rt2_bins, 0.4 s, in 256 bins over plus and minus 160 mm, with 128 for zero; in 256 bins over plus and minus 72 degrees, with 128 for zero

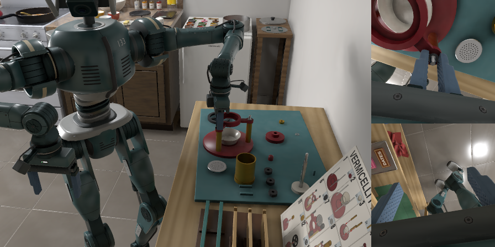R 404 -312 1013, 0 -1 -100, -72 -69 1, 96. L 388 266 984, 1 0 -100, 82 -58 0, 15. Base. Camera 1151 -480 1608, -68 53 -50, 62 78 -1

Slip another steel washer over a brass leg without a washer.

0 128 128 128 128 128 128 33 128 128 128 128 128 128 186 128 128 128
